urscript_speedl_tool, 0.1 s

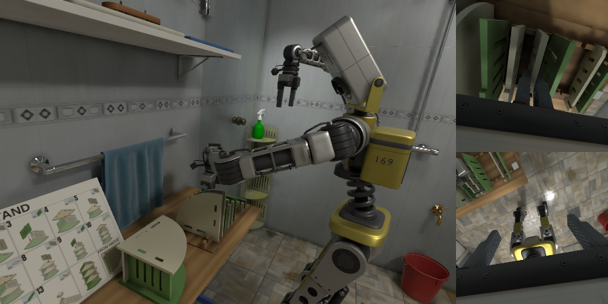R 257 81 1074, 0 100 0, 61 0 79, 110. L -34 489 945, 0 100 0, 42 0 91, 7. Base. Camera 602, 2 28 96, 100 -8 0

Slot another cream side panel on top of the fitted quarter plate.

speedl(in_tool([0.000, 0.000, 0.000, 0.00, 0.00, 0.00]), a=5) # right
rq_move(0) # right
speedl(in_tool([-0.001, 0.000, -0.085, 0.00, 0.00, 0.00]), a=5) # left
rq_move(255) # left
set_base([0.000, 0.000, 0.00])
